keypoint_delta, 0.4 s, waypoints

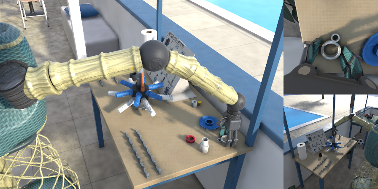R 414 958 987, 0 100 0, -12 0 99, 69. Base. Camera 1775, -1 57 82, 100 2 0

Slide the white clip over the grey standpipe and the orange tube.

R500501500495500540506499460 B500500500
